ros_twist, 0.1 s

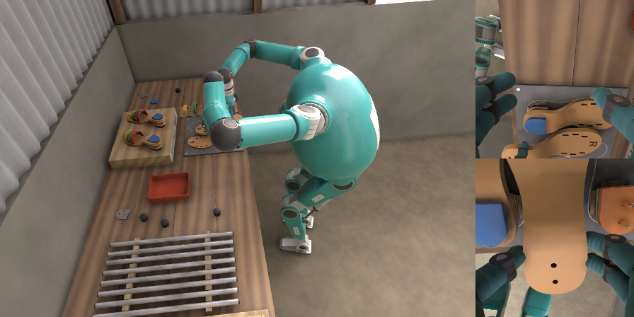R 425 -39 98, -9 -3 -100, 33 -94 0, 53, tips 0 -35 145, 12 34 147, -12 35 146. L 407 194 200, -1 1 -100, 95 32 -1, 73, tips 0 46 145, 12 -44 146, -12 -44 146. Base. Camera 74 1050 956, 21 -68 -71, -97 -25 -4

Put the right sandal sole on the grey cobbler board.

right_twist: {linear: {x: 0.000, y: 0.000, z: -0.003}, angular: {x: 0.00, y: 0.00, z: 0.00}}
right_gripper: {position: 0.038}
right_thumb: {thumb_x: 0.000, thumb_y: 0.000, thumb_z: 0.000}
right_index: {index_x: 0.000, index_y: 0.000, index_z: 0.000}
right_middle: {middle_x: 0.000, middle_y: 0.000, middle_z: 0.000}
left_twist: {linear: {x: 0.000, y: 0.000, z: 0.000}, angular: {x: 0.00, y: 0.00, z: 0.00}}
left_gripper: {position: 0.073}
left_thumb: {thumb_x: 0.000, thumb_y: 0.000, thumb_z: 0.000}
left_index: {index_x: 0.000, index_y: 0.000, index_z: 0.000}
left_middle: {middle_x: 0.000, middle_y: 0.000, middle_z: 0.000}
cmd_vel: {linear: {x: 0.000, y: 0.000}, angular: {z: 0.00}}
